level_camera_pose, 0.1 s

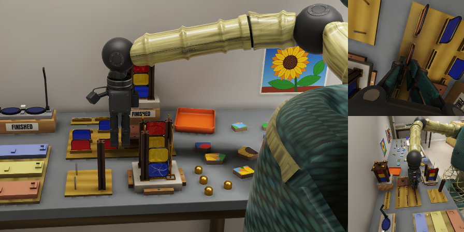R -125 580 1180, 0 100 0, -13 0 99, 15. Base. Camera 1426, 1 40 92, 100 -3 0
R469645545500600500487500599015 B500500500

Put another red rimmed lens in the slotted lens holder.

R469645545500600500487500599018
